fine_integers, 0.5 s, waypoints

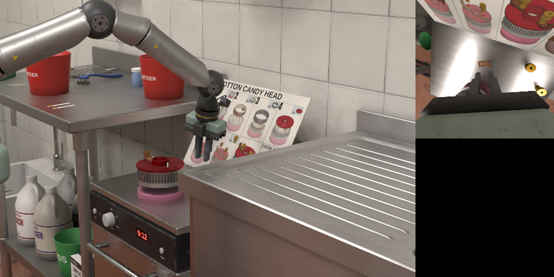R 672 -166 95, 3 22 -98, 38 -91 -19, 18. Base. Camera -477 -1713 661, 58 77 -26, 80 -60 -1
67152,-16634,9495,-28746,-5569,-1077,1798,0,0,0

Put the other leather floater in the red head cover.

68805,-17360,6478,-27956,-6091,-1140,1798,2,4,1
